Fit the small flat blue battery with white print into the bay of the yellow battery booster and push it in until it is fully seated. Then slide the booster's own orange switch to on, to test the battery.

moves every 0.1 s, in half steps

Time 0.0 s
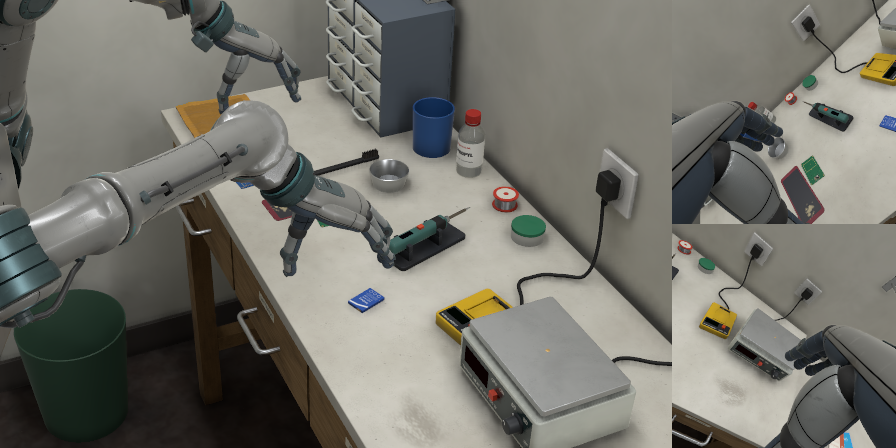C536 R497708521499600500595501530093t515490622i521603619m504605623r487605619l472601598e424649442 L469713629500600501405500470093t515510622i521397619m504395623r487394619l472398598e404632556

hold
Lm500501500
Li498500500m500515501r500508502l500502501
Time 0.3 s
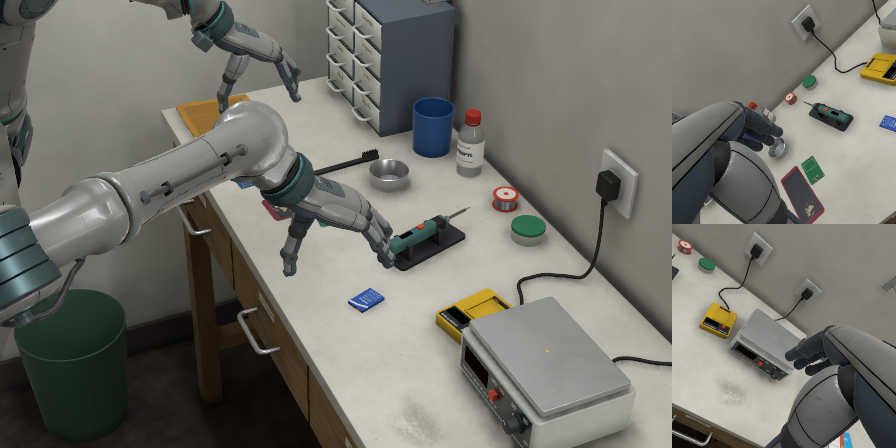C536 R497708521499600500595501530093t515490622i521603619m504605623r487605619l472601598e424649442 L469713629500600501405500470093t515510622i521397619m504396623r487395619l472399598e404632556

Li496500500m500539494r500536501l501519507
Li495500500m501557477r501558485l504543503
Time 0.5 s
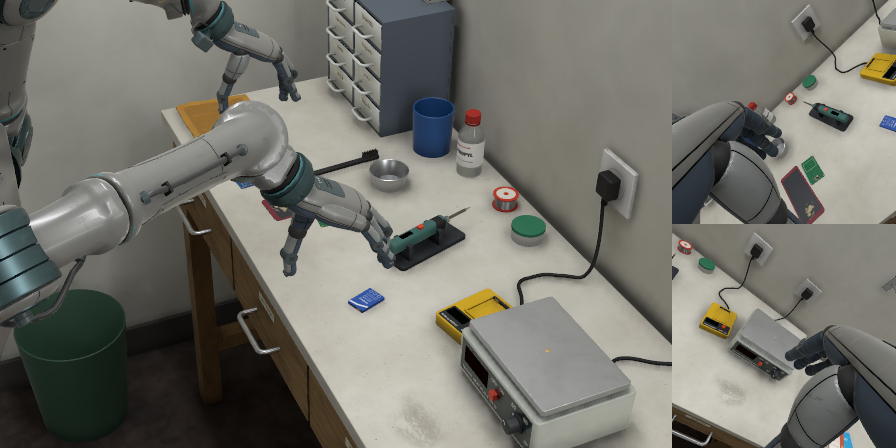C536 R497708521499600500595501530093t515490622i521603619m504605623r487605619l472601598e424649442 L469713629500600501405500470085t515510622i518397619m504423621r487418622l472410604e404632556

Lm502550466r503560464l508560482
Lm502529471r504537462l509547467
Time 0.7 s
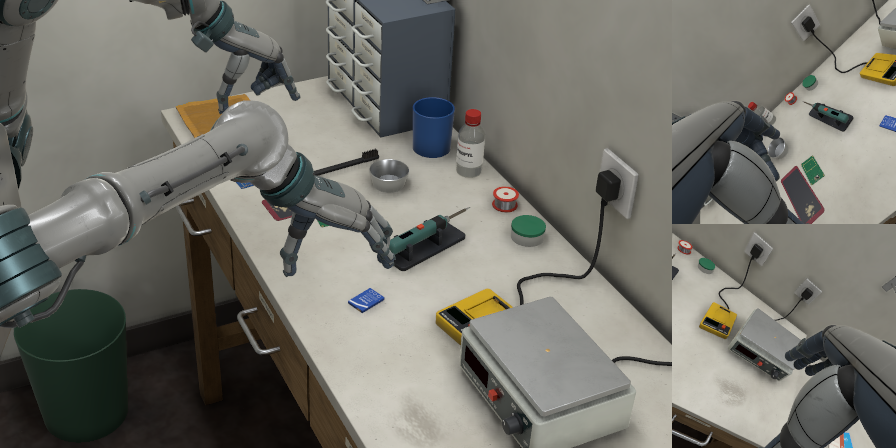C536 R497708521499600500595501530093t515490622i521603619m504605623r487605619l472601598e424649442 L469713629500600501405500470068t515510622i516397619m505458597r490461598l477453595e404632556

Lr503515473
Lm501503494l503506488
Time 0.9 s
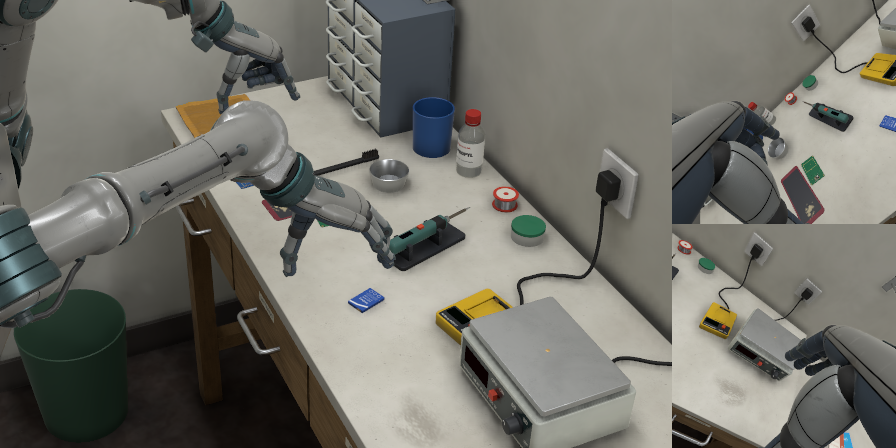C536 R497708521499600500595501530093t515490622i521603619m504605623r487605619l472601598e424649442 L469713628500600501405500470065t515510622i516397619m506463589r491468582l481466575e404632556

Lt500499500i500501500r500501494l502502494
L508506494499504498500t500488500i499511503
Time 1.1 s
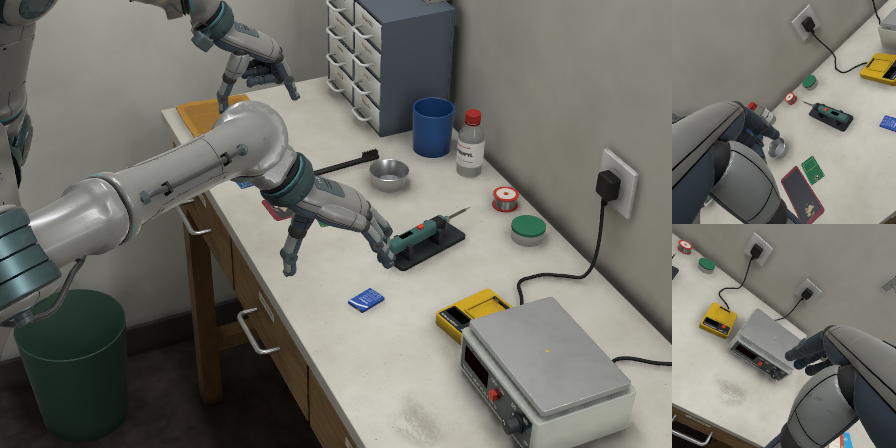C536 R497708521499600500595501530093t515490622i521603619m504605623r487605619l472601598e424649442 L469713628500600501405500470063t515509622i516398619m507464587r491468579l481467572e404632556

L519518486497512500500t500488500i499510503
L532532476496520498500t500489500
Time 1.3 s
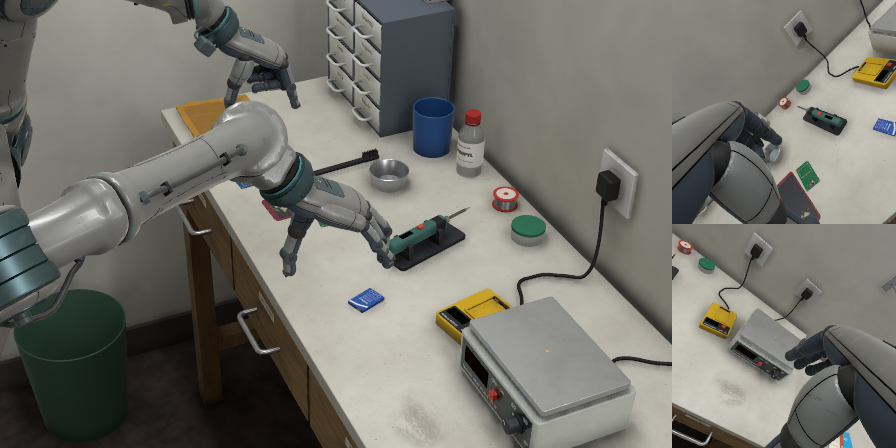C536 R497708521499600500595501530093t515490622i521603619m504605623r487605619l472601598e424649442 L472716626500600500403500476050t515499622i515406621m507464587r491468578l482468571e405631558

L545544467495528496500t500491495i500507499
L552552462493532498500t500490488i500510490
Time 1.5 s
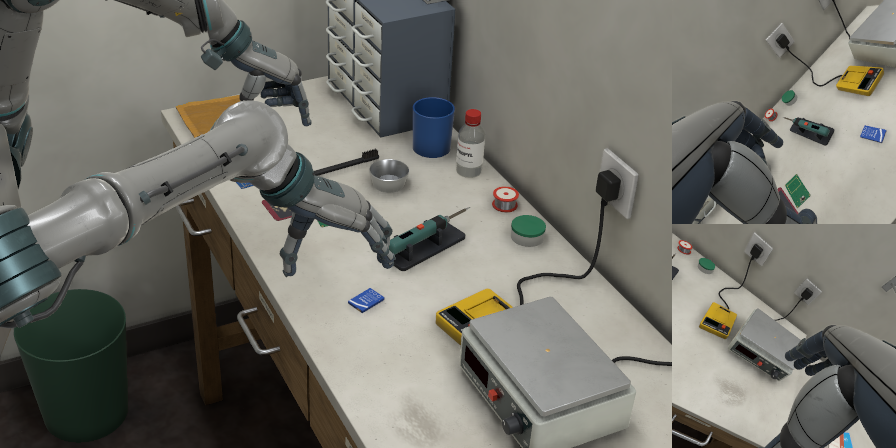C536 R497708521499600500595501530093t515490622i521603619m504605623r487605619l472601598e424649442 L477721622501600497401501487041t515493620i515410621m507464587r491468578l482468571e406631563

L553552461490534497500t501488497i500514499m500501498r500501498l501500499
L554552458490534497500t500502502i500499500m500500499r500501500l501500500e543516548
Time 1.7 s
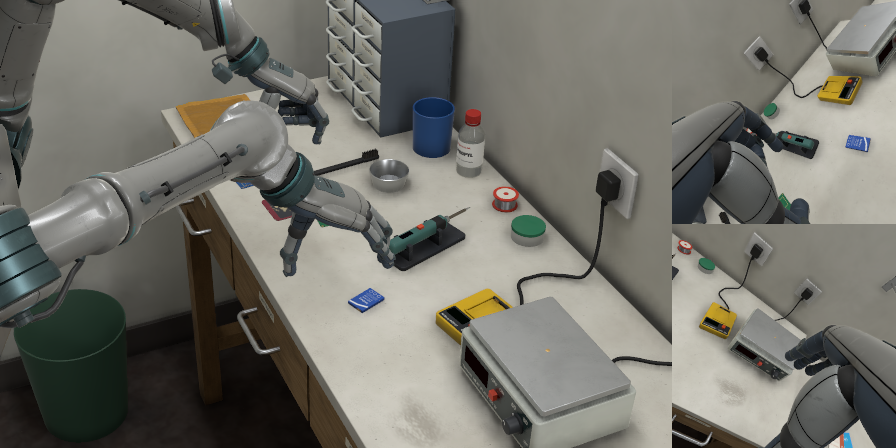C536 R497708521499600500595501530093t515490622i521603619m504605623r487605619l472601598e424649442 L483727618501600493400501500031t516487616i515418618m507464586r491469578l482468570e410631570

L554550458493534498500t500500496i500500494e550524541
L555552457493534498500t500493496i501506498m500500499r500500499l501500500
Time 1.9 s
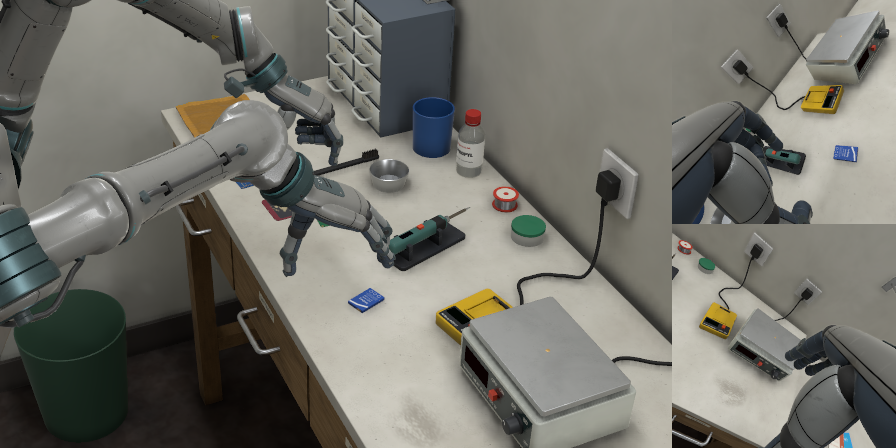C536 R497708521499600500595501530093t515490622i521603619m504605623r487605619l472601598e424649442 L489732613501600491401502513033t516488615i515416616m507464586r491469579l482468570e415634574

L555552460492532499500t501479493i503522496m500502496r500501496l501501497
L552554462492532499500t499499499i500501499m500500501r500500499l500500501
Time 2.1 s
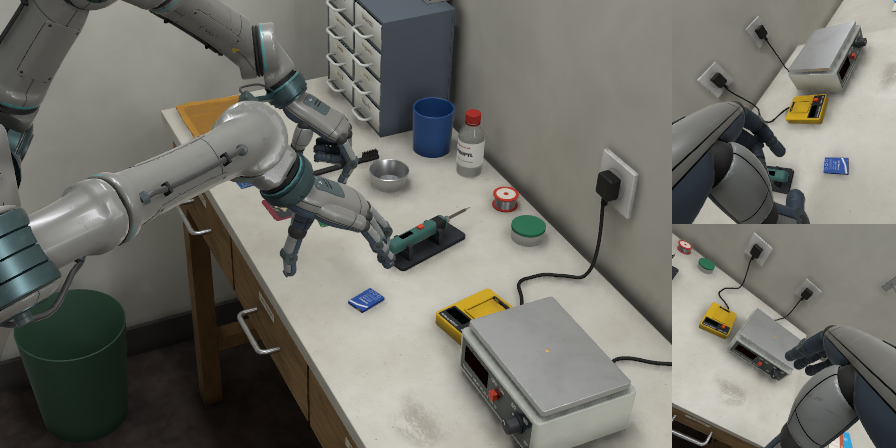C536 R497708521499600500595501530093t515490622i521603619m504605623r487605619l472601598e424649442 L495738608499599488403502526014t516476612i517429616m507465584r491469577l482469569e421638580

L550556463492534499500t500495499i501506497m500500499r500500498l501500499
L547560466490534500500t499512498i498488496m500499503r500499501l500499502
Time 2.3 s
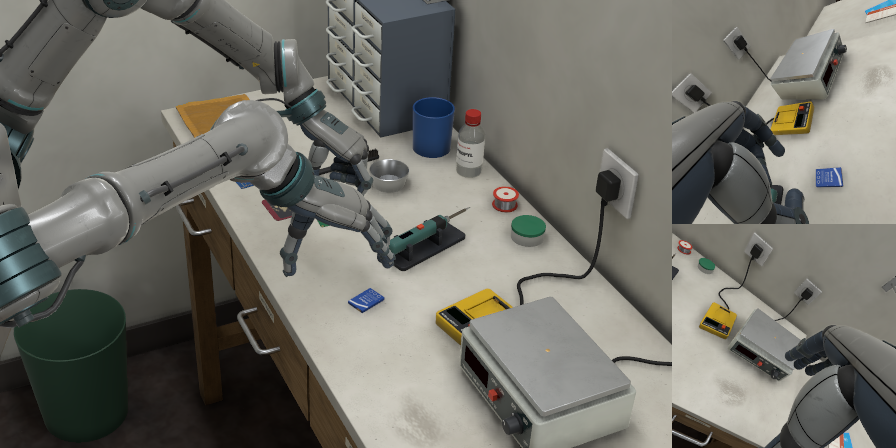C536 R497708521499600500595501530093t515490622i521603619m504605623r487605619l472601598e424649442 L500745604497599485408503538018t515479612i516427614m507464585r491469577l482468569e427642584

L544566468491532502500t501500500i500501500m500500499r500500499l501500500
L538572474493532500500t500508498i499491498m500499502r500500501l500499502
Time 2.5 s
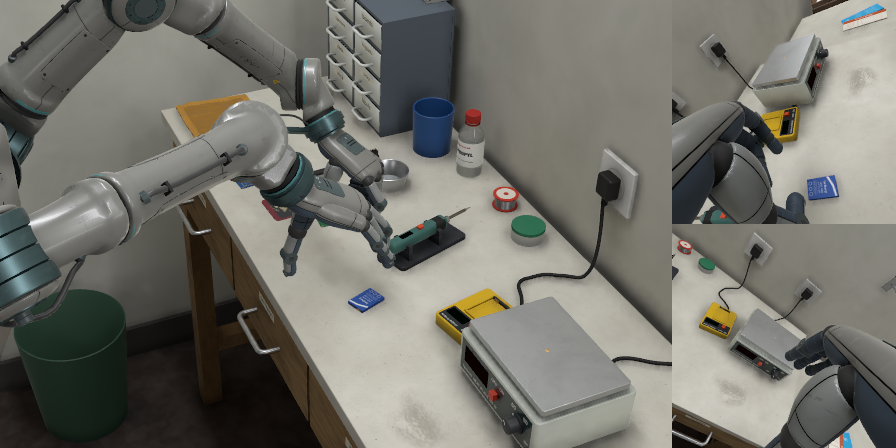C536 R497708521499600500595501530093t515490622i521603619m504605623r487605619l472601598e424649442 L505752600494598482413504550024t516483612i516423613m507464585r491469577l482468569e433649588

L532576479493534500500t500497500i500504498m500500499r500501499l501500500
L523578483491532502500t499505500i499495500m500500501r500500501l500499501
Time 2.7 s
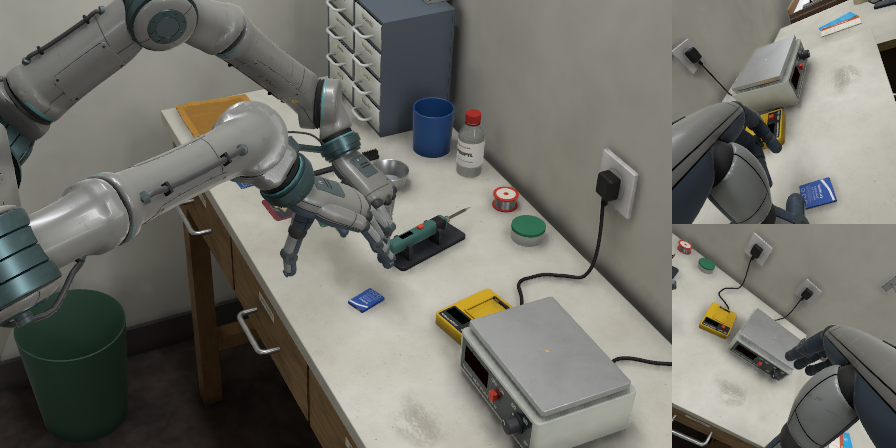C536 R497708521499600500595501530093t515490622i521603619m504605623r487605619l472601598e424649442 L508761598491598480421505561025t515483611i515422612m507464586r491469577l482468570e439658592

L518582487492532503500t500504499i500496499e539590533
L513576491494526502500
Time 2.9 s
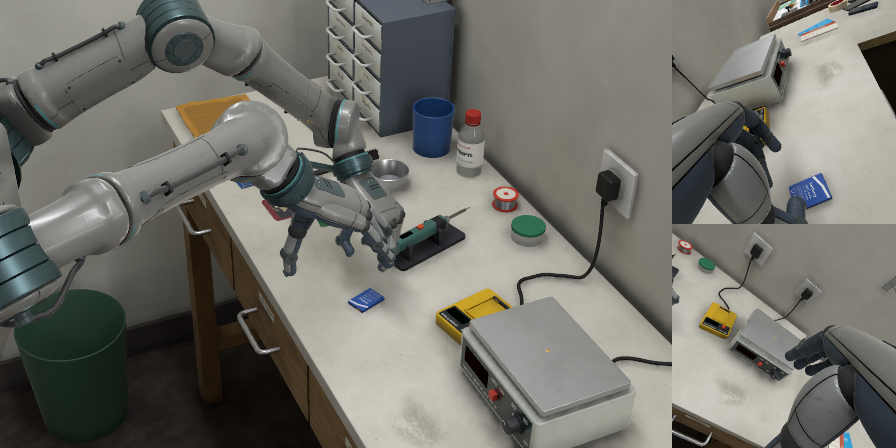C536 R497708521499600500595501530093t515490622i521603619m504605623r487605619l472601598e424649442 L510770597487597479428506569031t515487611i515418612m507464586r491469578l481468570e443668596

L506564495497514500500t500502499
L502548499500506500500
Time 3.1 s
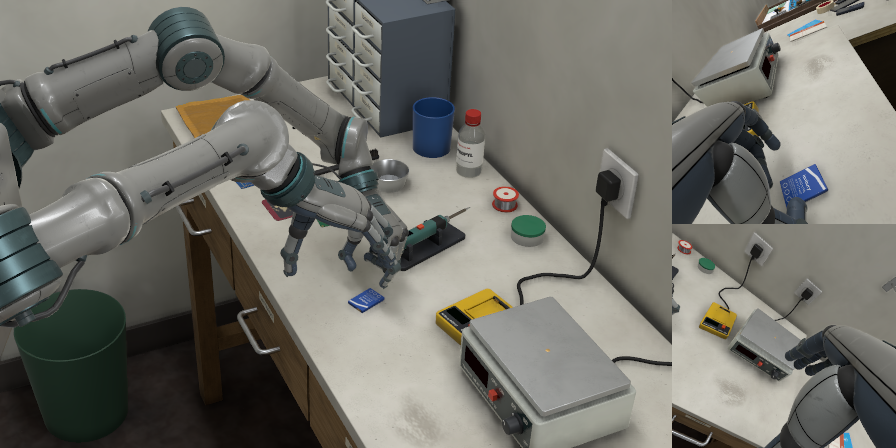C536 R498708521499600500595501530093t515490622i521603619m504605623r487605619l472601598e424649442 L510777596486597479431506572032t515488610i515417611m507464586r491469578l481467570e446676597

L500532500
L500518500
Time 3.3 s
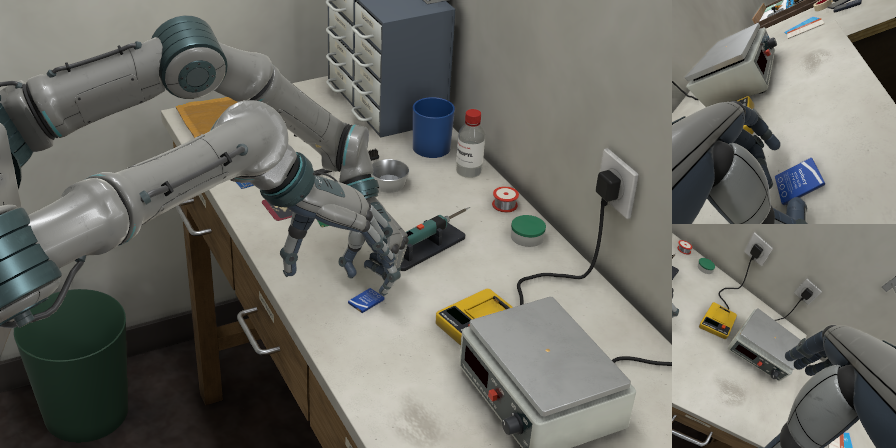C536 R497708521499600500595501530093t515490622i521603619m504605623r487605619l472601598e424649442 L510780596485597479432506573032t515488610i515417611m507464586r491469578l481467570e447679597

L500508500
hold
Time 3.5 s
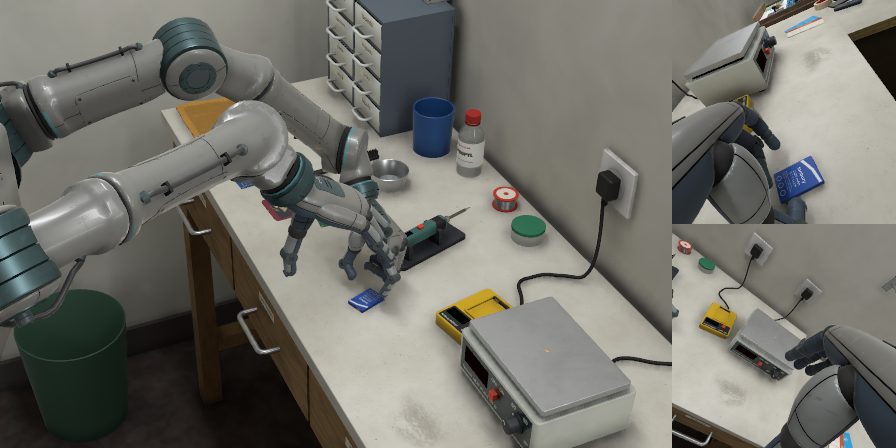C536 R497708521499600500595501530093t515490622i521603619m504605623r487605619l472601598e424649442 L510780596486597479432506573032t515488610i515417611m507464586r491469578l481467570e447680597

hold
L500502500t500499499i500501499
L499514496499500498500t501494496i501505494
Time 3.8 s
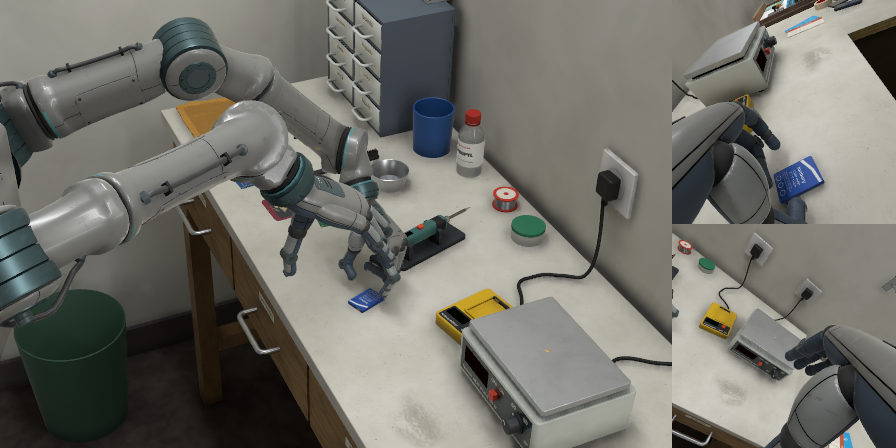C536 R497708521499600500595501530093t515490622i521603619m504605623r487605619l472601598e424649442 L510781596486597479432506573032t515488610i515417611m507464586r491469578l481467570e447680597

L498528491
L498530494t501495497i501504496
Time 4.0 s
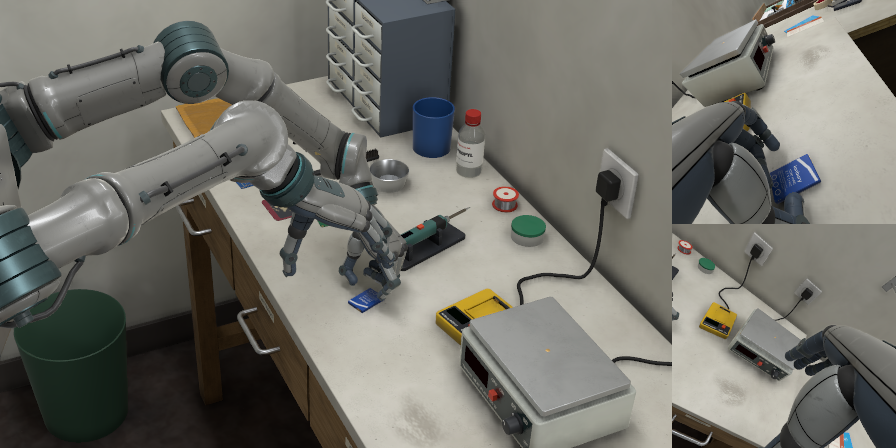C536 R497708521499600500595501530093t515490622i521603619m504605623r487605619l472601598e424649442 L510784595486597478432507573025t516483607i516421606m507464586r491469578l481467570e448682598

L500524497t500497499i500502499r500500499l501500500
L500516500t501491498i501508498m500501497r500501496l501501498
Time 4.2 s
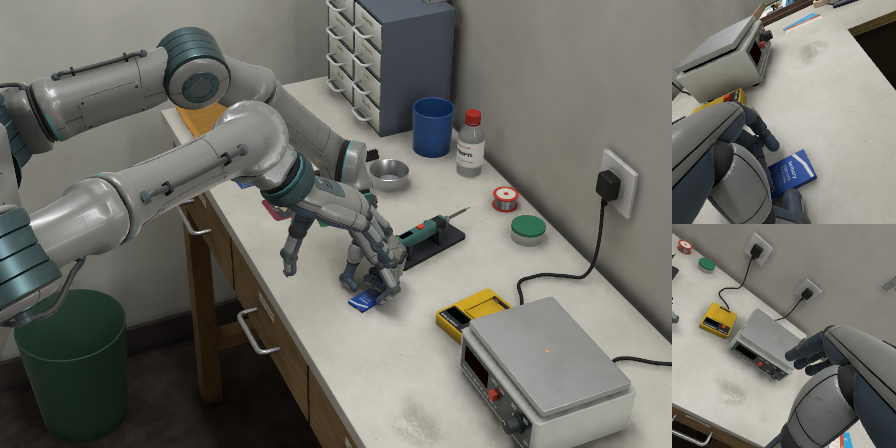C536 R497708521499600500595501530093t515490622i521603619m504605623r487605619l472601598e424649442 L510786595486597478432507573023t516481606i516423605m507464586r491469578l482467570e448684598

L500510500t500499500i500501500m500499500r500500499l501500501
Lt500502500
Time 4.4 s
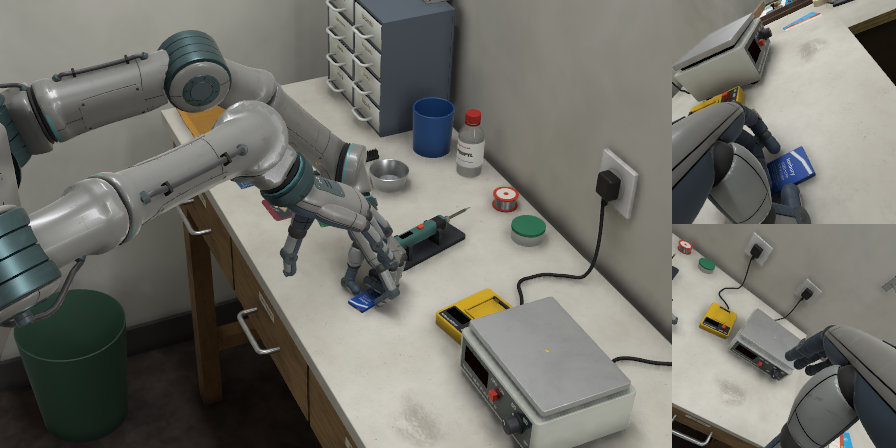C536 R497708521499600500595501530093t515490622i521603619m504605623r487605619l472601598e424649442 L510787595486597478432507573016t517477605i517427604m507465585r491469577l482468569e448685598

Lr500500501
Lt500505500
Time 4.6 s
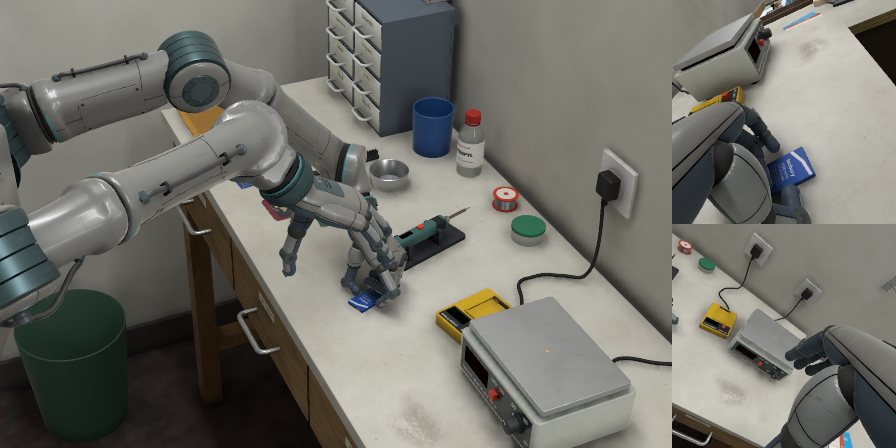C536 R497708521499600500595501530093t515490622i521603619m504605623r487605619l472601598e424649442 L510787595486597478432507573019t517478605i517424605m507463586r491469578l482468570e448685598

Lt500504501i500499500
Lt501498499i501505500
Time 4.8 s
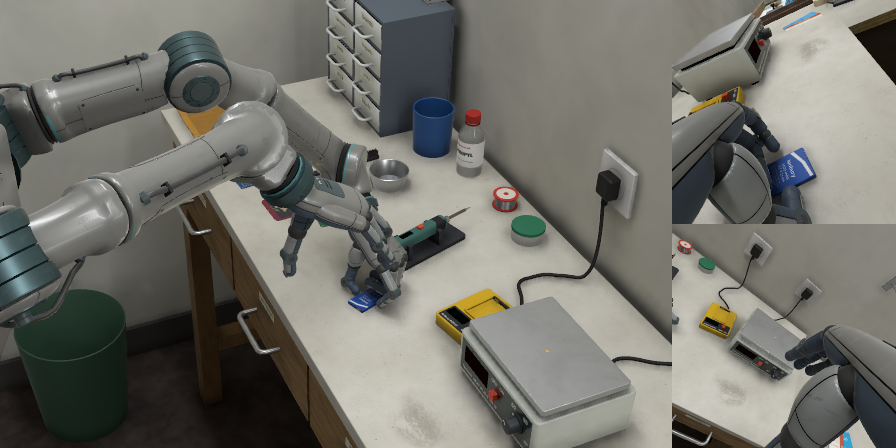C536 R497708520499600500595501530093t515490622i521603619m504605623r487605619l472601598e424649442 L510787595486597478432507573021t517479605i517424605m507463586r491469579l482468570e448685597

Lt500497499
hold
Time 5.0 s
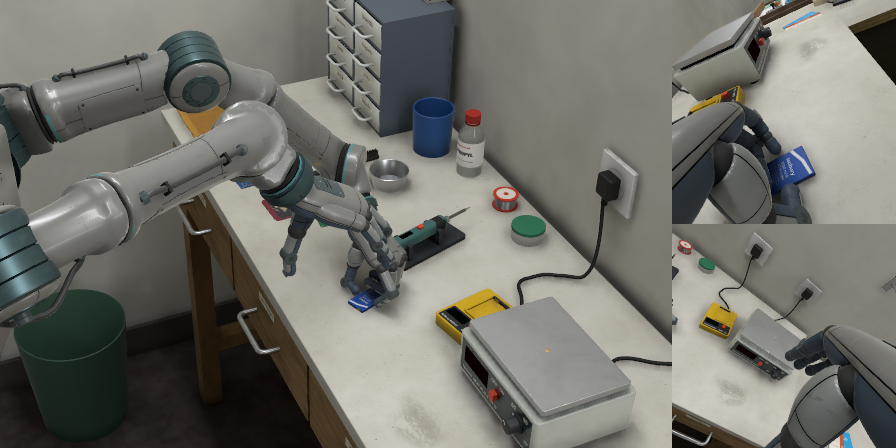C536 R497708521499600500595501530093t515490622i521603619m504605623r487605619l472601598e424649442 L510787595486597478432507573017t517477605i517428605m507463586r491469579l482468570e448685598

Lt500496499i500505500
Li500505500
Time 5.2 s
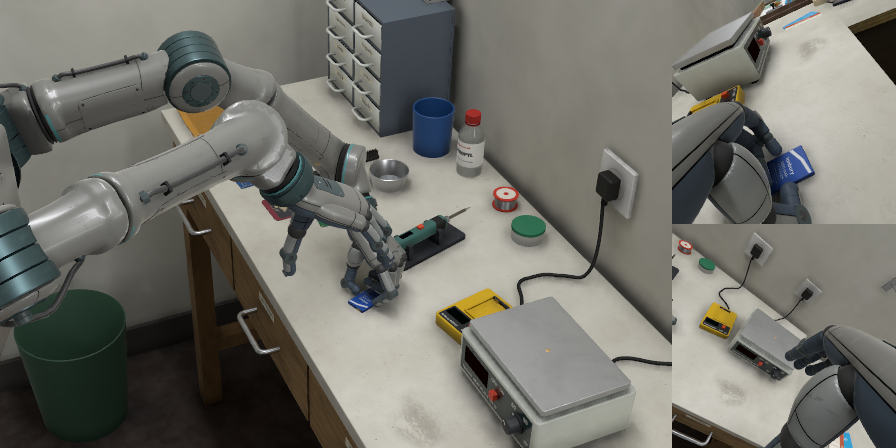C536 R497708521499600500595501530093t515490622i521603619m504605623r487605619l472601598e424649442 L510787595486597478432507573013t517475604i517431605m507463586r491469579l482468570e448685598

Lt500497500i500505500
Lt500499500i500501499
Lt500497499i501503498m500501498r500501497l501500498
Li501504498m500502496r500501496l501501497
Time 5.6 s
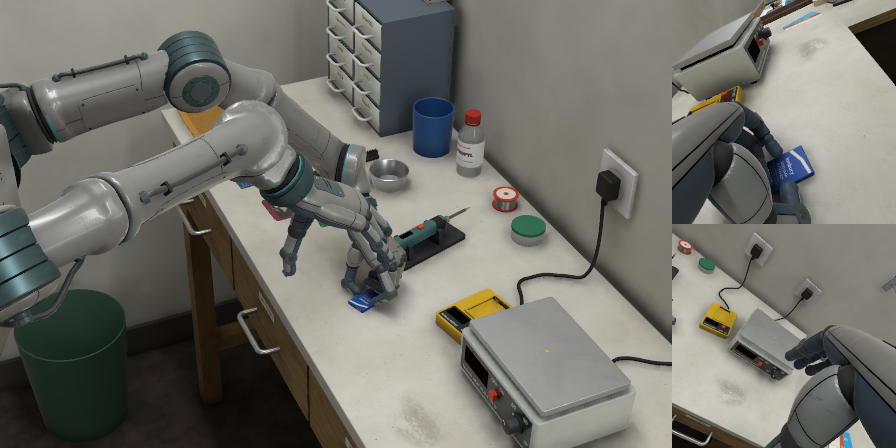C536 R497708521499600500595501530093t515490622i521603619m504605623r487605619l472601598e424649442 L510787595486597478432507573012t517475604i518432604m507463586r491469578l482468570e448685598

Lt501495498i501506498m500502496r500501496l501501496
L502504499t500494498i501507498m500502496r500501496l501501496
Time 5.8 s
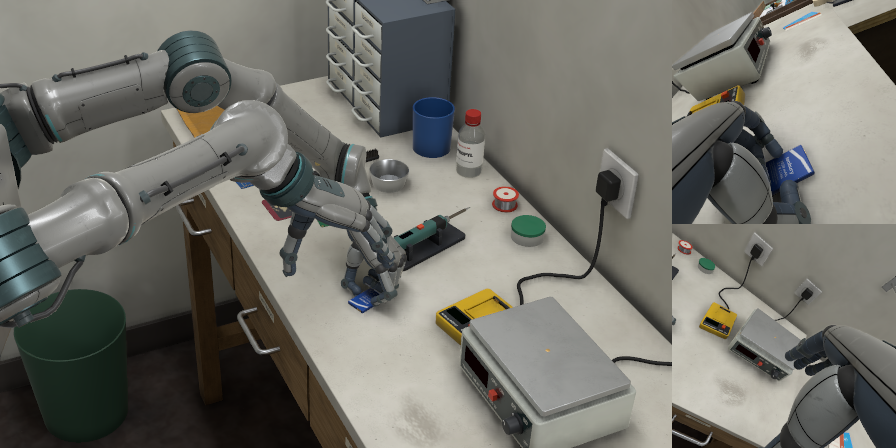C536 R497708521499600500595501530093t515490622i521603619m504605623r487605619l472601598e424649442 L510787595486597478432507573011t517474604i518432604m507465583r492470576l482469567e448685598

Lm500502496r500501496l501501496
Lt500493497i501508497m500501496r500501496l501500496
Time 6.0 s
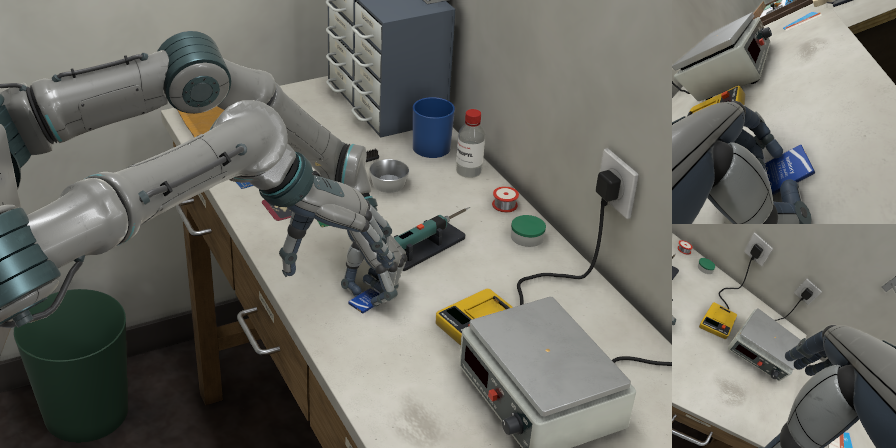C536 R497708521499600500595501530093t515490622i521603619m504605623r487605619l472601598e424649442 L510787595487597478432507573010t518474604i518432605m507466581r492470573l483469565e448685598

L500502500t500492497i501509497m500501496r500501496l501500497
L500498500i501510496m500501496r500501496l501500497
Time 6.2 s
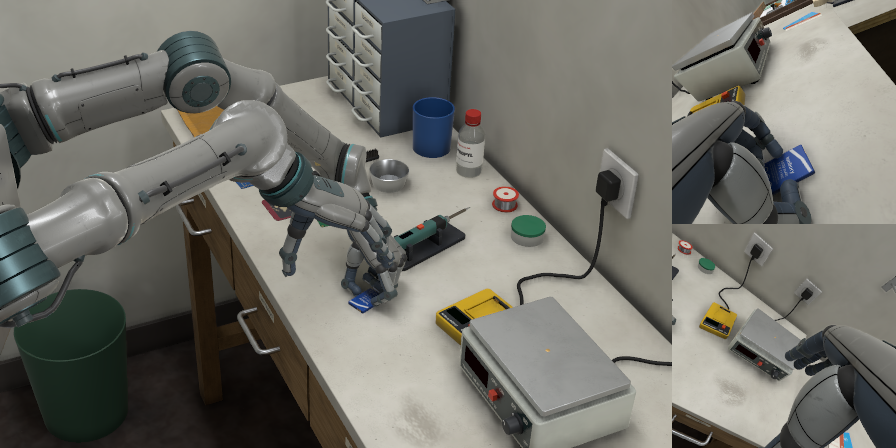C536 R497708521499600500595501530093t515490622i521603619m504605623r487605619l472601598e424649442 L510787595487597478432507573010t518474604i518432605m507467578r492471571l483469562e448685598

L502490499t500491497m500501496r500501496l501500497
L502482499t500492497m500501496r500501496l501500497
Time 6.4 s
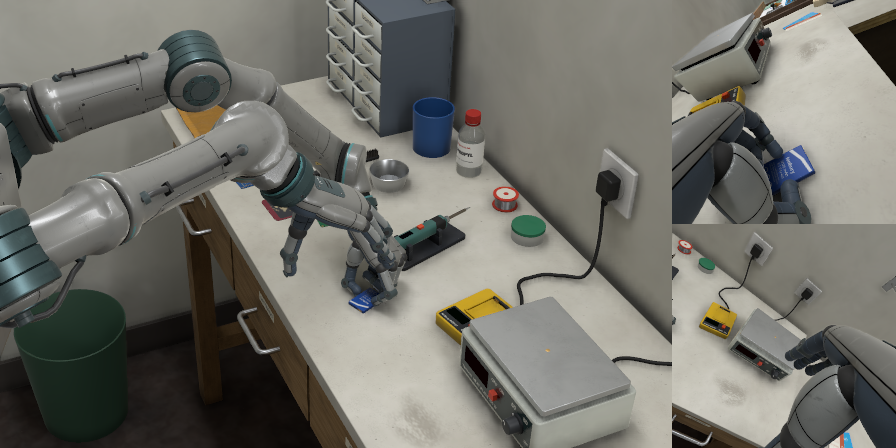C536 R497708521499600500595501530093t515490622i521603619m504605623r487605619l472601598e424649442 L510787595486597478432507573009t518474605i518433605m507467576r492471569l483469560e448684598

L499476498t499495498i501506498m500501496r500500496
L497474500t499496498i501505498m500500497
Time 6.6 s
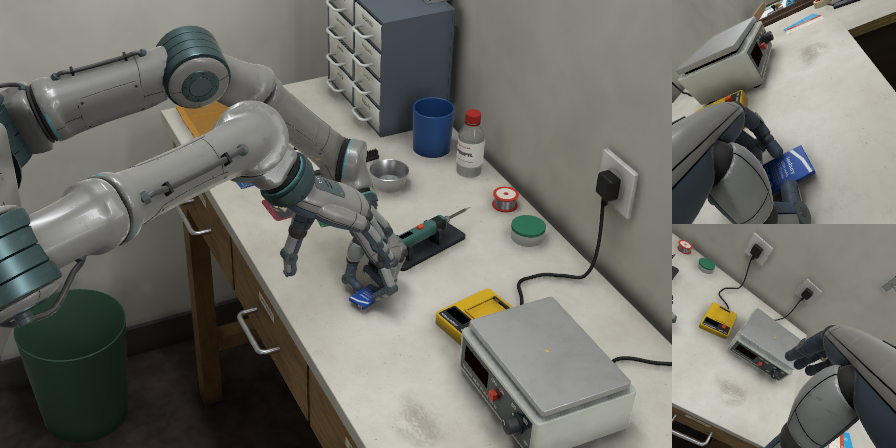C536 R497708521499600500595501530093t515490622i521603619m504605623r487605619l472601598e424649442 L510784595487597478432507573009t518474605i518433605m507468573r492472567l483469558e448682597

L498482501
Lr500499498
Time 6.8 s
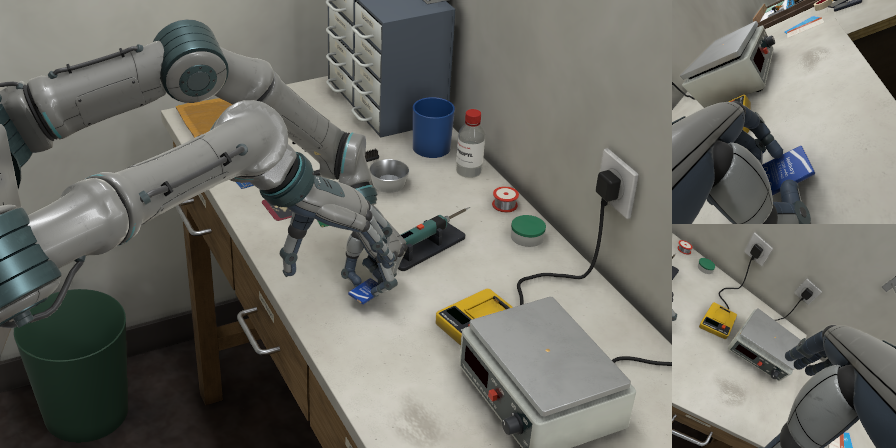C536 R497708521499600500595501530093t515490622i521603619m504605623r487605619l472601598e424649442 L510782595487597478432507573009t517474605i518432605m507468572r492472566l483469558e447680597

hold
hold
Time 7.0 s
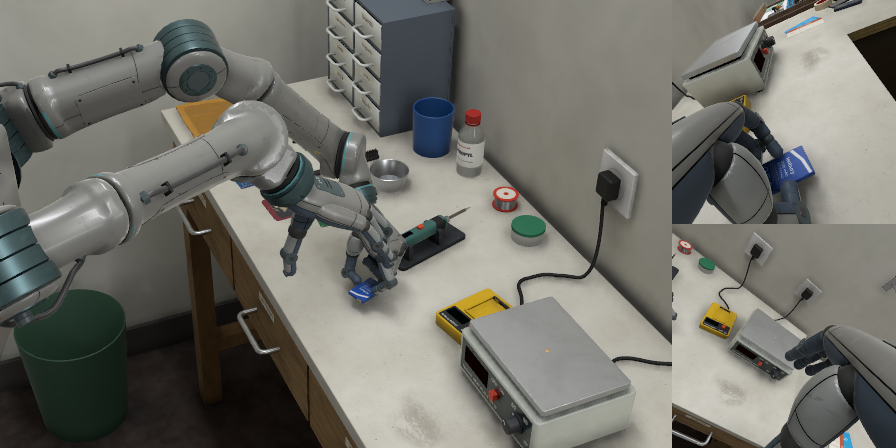C536 R497708521499600500595501530093t515490622i521603619m504605623r487605619l472601598e424649442 L510782595486597478432507573009t517474605i518432605m507468571r492471566l483469558e447680597

L499502498498492501500e496494508
L499502498498484501500
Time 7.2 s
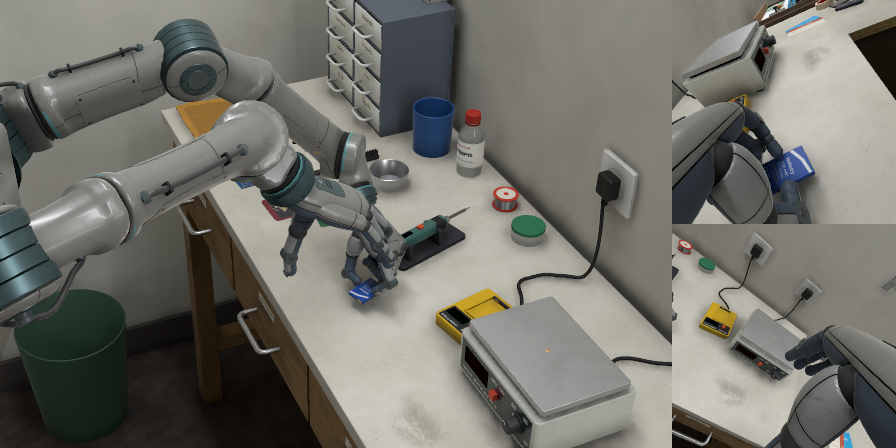C536 R497708521499600500595501530093t515490622i521603619m504605623r487605619l472601598e424649442 L510782595486596477430507571009t517474605i518432605m507468571r492471566l483469558e447680597

L496502498500474500500
L495502496500466500500
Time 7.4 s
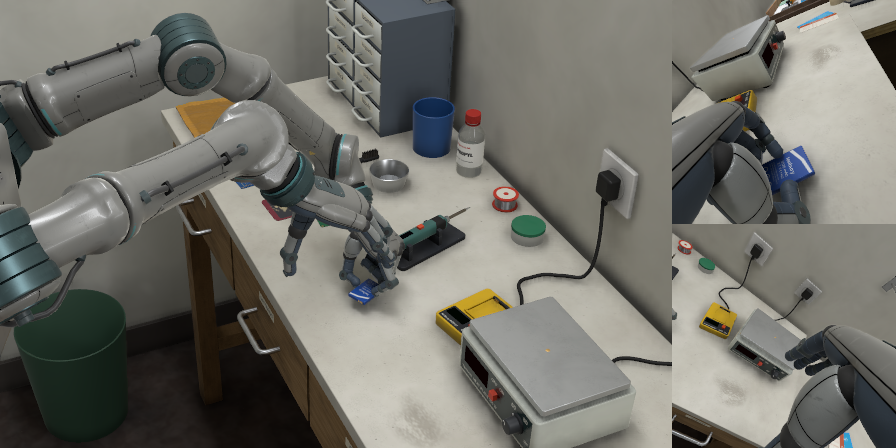C536 R497708521499600500595501530093t515490622i521603619m504605623r487605619l472601598e424649442 L510782595489596476423507564009t517474605i518432605m507468571r492471566l483469558e446677598

L495502496500464500500
L495502496500464500500t500495497i501507497r499500498
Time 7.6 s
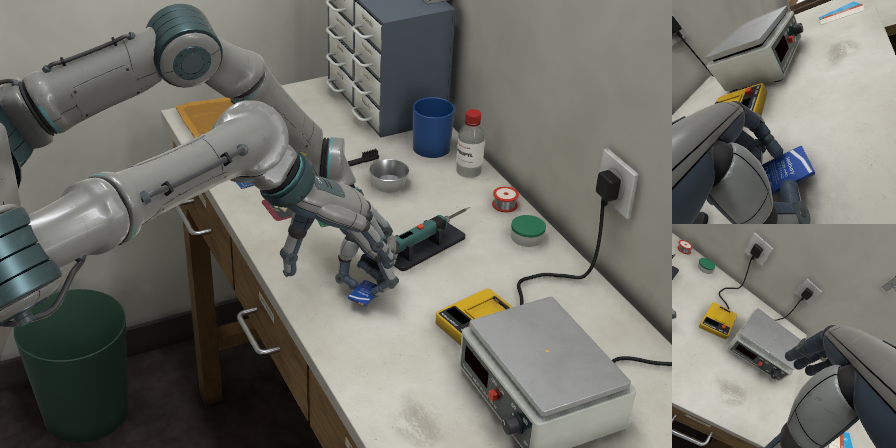C536 R497708521499600500595501530093t515490622i521603619m504605623r487605619l472601598e424649442 L509783594492596475415507553009t517474605i518432605m507468571r492471566l483469558e445674598

L495502496500464500500t500494497m500500499r499500497
L495502496498464501500t500497498i501506498
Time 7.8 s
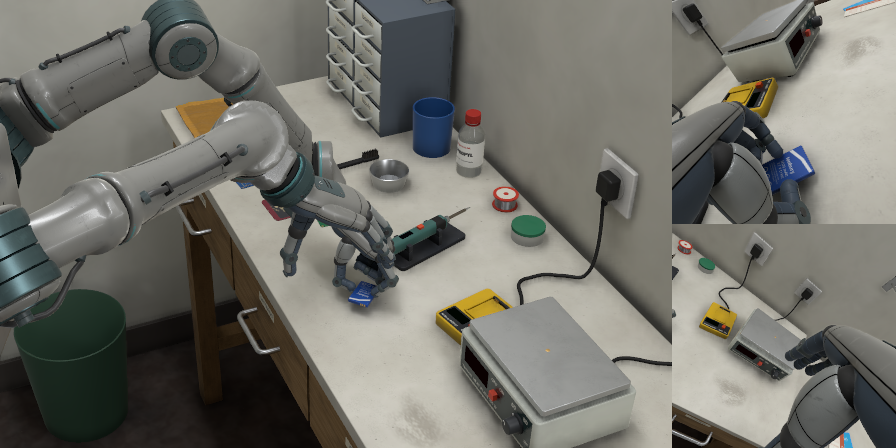C536 R497708521499600500595501530093t515490622i521603619m504605623r487605619l472601598e424649442 L509783594496596474409507540009t518474605i518432605m507468571r492471565l483469558e444671598

L495502496498464501500
L494502495500464500500t499496498i501507497e485480511
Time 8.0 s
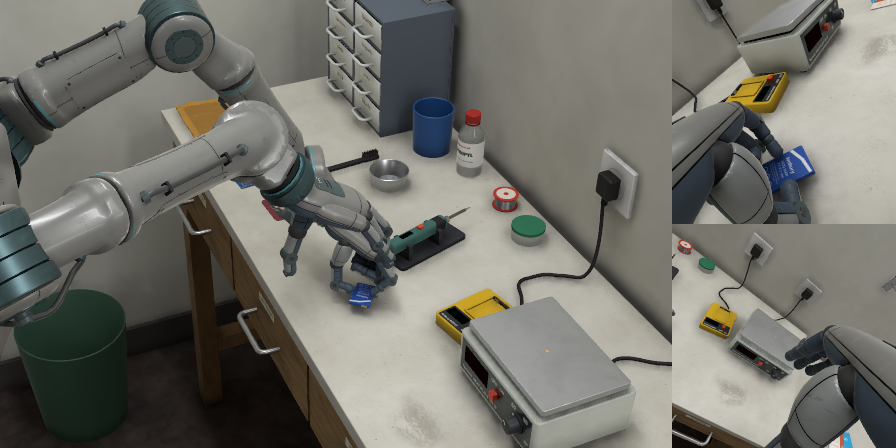C536 R497708521499600500595501530093t515490622i521603619m504605623r487605619l472601598e424649442 L508783593499596472404507527009t518474604i518432606m507468571r492471565l483469557e443669598

L495502494500464500500i501506497e488482507
L494502495500464500500t499497498e496484491
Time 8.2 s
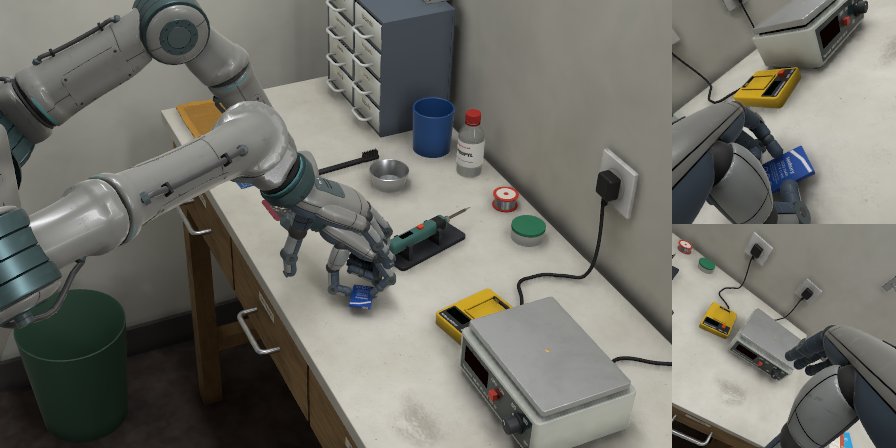C536 R497708521499600500595501530093t515490622i521603619m504605623r487605619l472601598e424649442 L508783593503596473401507514009t517474604i518432606m507468570r492471565l483469557e441667599

L494502495500464500500t499496498i501507497l500499500e504486472
L496504495499462498500t499497498i501506497e510488453
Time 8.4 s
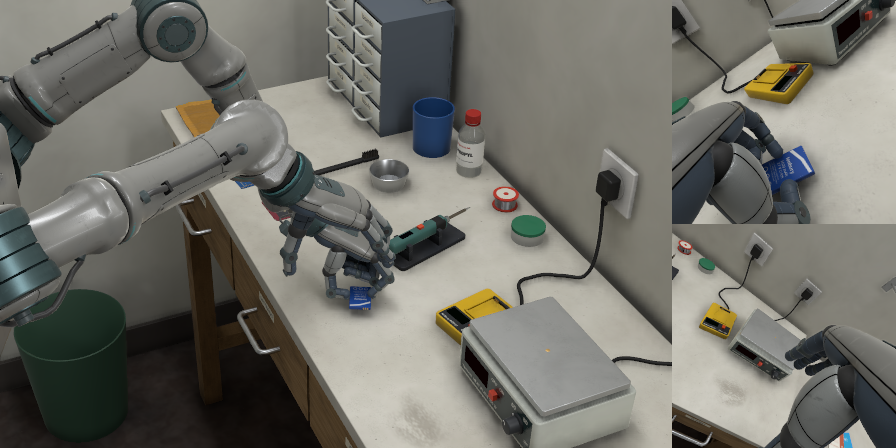C536 R497708521499600500595501530093t515490622i521603619m504605623r487605619l472601598e424649442 L507784592507596473400507500009t517474604i518432606m507468570r492471565l483469557e442665596

L496504495499462498500
L495502496500464500500l501500501
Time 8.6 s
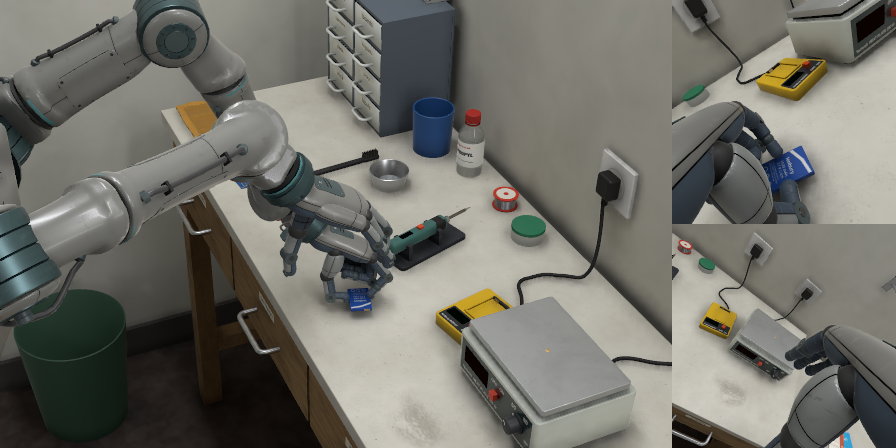C536 R497708521499600500595501530093t515490622i521603619m504605623r487605619l472601598e424649442 L507784592511596474401507486009t517474604i517432605m507468570r492471564l482469557e443664590

L495502496500464500500r500500499
L496502495499462498500m500500501
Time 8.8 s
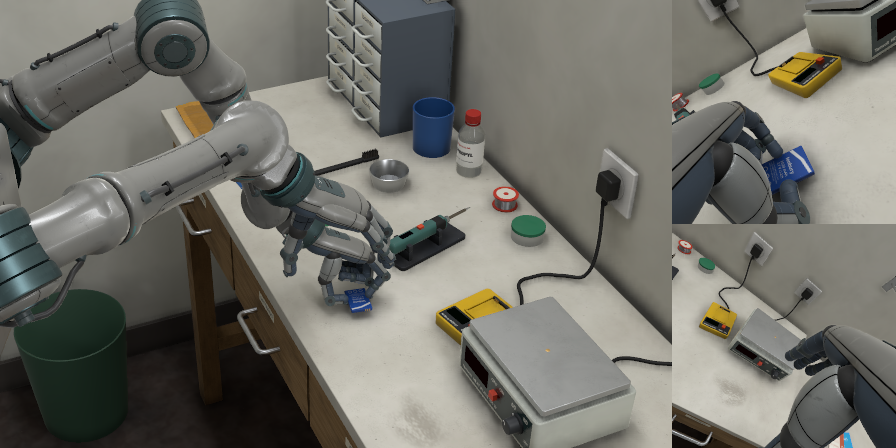C536 R497708521499600500595501530093t515490622i521603619m504605623r487605619l472601598e424649442 L506784591514596475404507472009t517474604i518432605m507468570r492471564l483469557e444664583

L495502494499462498500t500496498i502507497
L495502494500464500500i501507497
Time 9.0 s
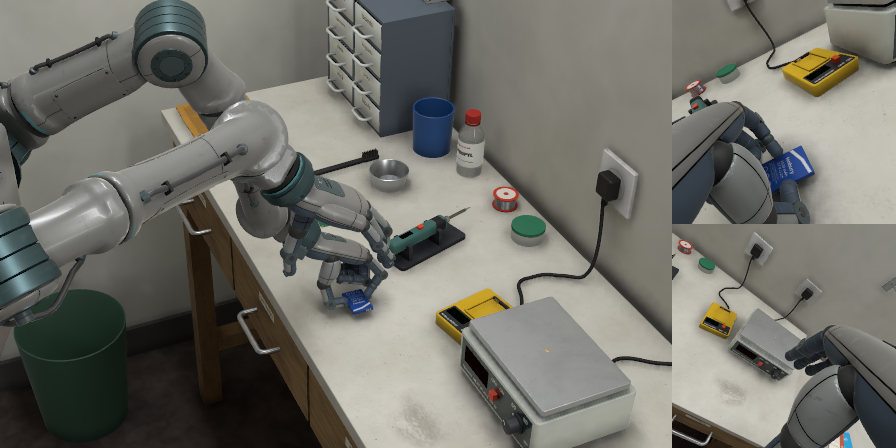C536 R497708521499600500595501530093t515490622i521603619m504605623r487605619l472601598e424649442 L506784591519595477409508459009t517474604i518432605m507468571r492471564l483469557e445664575

L496502495500472500500t500497498i501506497m500500499
L498504497500480500500t500496498i501507497
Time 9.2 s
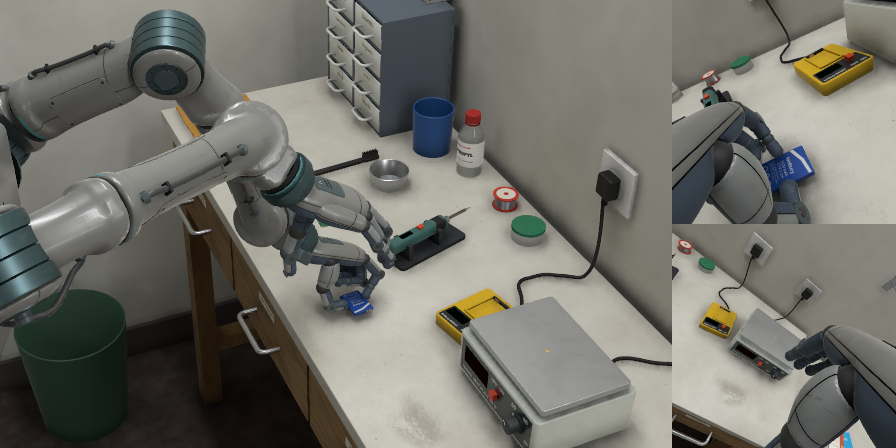C536 R497708520499600500595501530093t515490622i521603619m504605623r487605619l472601598e424649442 L506784590521595479414508449009t517474604i518432605m507468571r492471564l483469557e445664569

L497508500500488500500t499497498i501506497
L500512500
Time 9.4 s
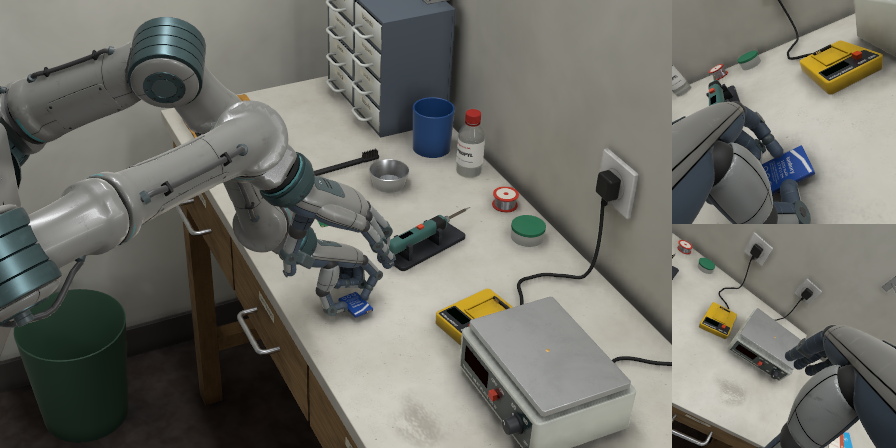C536 R497708521499600500595501530093t515490622i521603619m504605623r487605619l472601598e424649442 L505785590522595480417508445009t517474604i518432605m507468570r492471564l483469557e445665566

L501512502m500500501
L500510500
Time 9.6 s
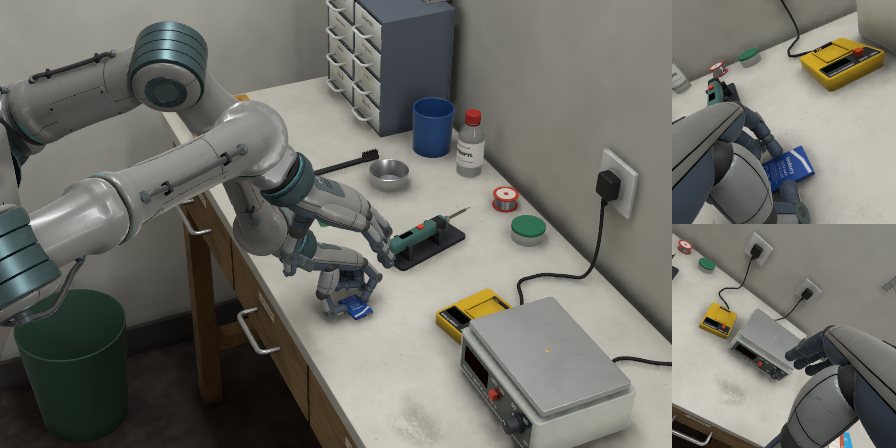C536 R497708521499600500595501530093t515490622i521603619m504605623r487605619l472601598e424649442 L505787590522595480417508444009t517474604i518432605m507468570r492471564l483469557e445667566

hold
hold
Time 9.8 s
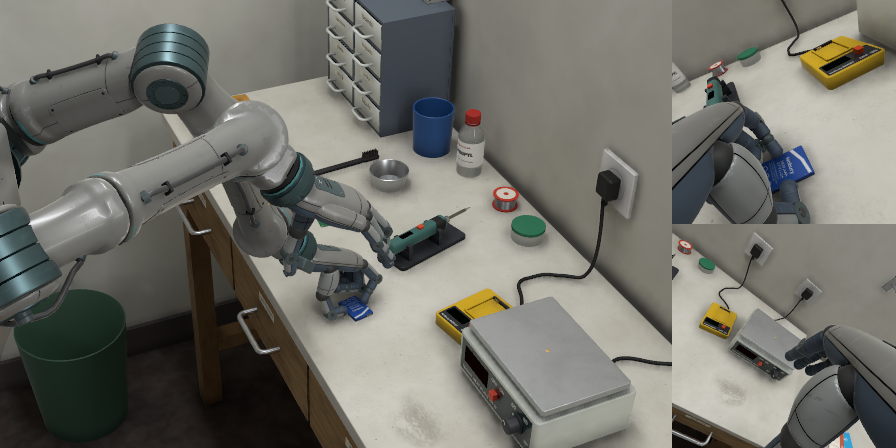C536 R497708521499600500595501530093t515490622i521603619m504605623r487605619l472601598e424649442 L505787590522595480417508444009t517474604i518432605m507468571r492471564l483469557e446667566

L500500500t500497499i501505498
L500498500t500499500i500502500r500500499
L500492500t500501500i500499500r500500501l500500501
